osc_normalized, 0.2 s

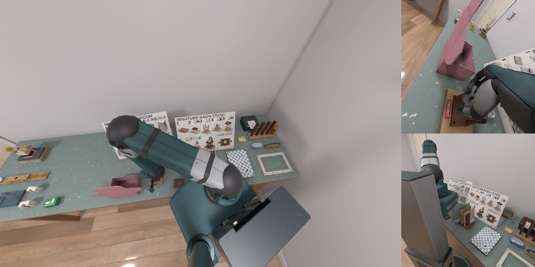R 385 285 65, 0 0 -100, 77 63 0, 7, tips 18 31 106, 18 63 108, 7 44 67. Base. Head -32 56. Camera 1 135 948, 47 -30 -83, -53 -85 0

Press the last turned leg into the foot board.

[0.000, 0.000, 0.092, 0.000, 0.000, 0.000, 0.81, 0.000, 0.000, 0.000, 0.000, 0.000, 0.000, -0.001, -0.002, 0.020, 0.000, 0.000, 0.000, 0.000, 0.000]
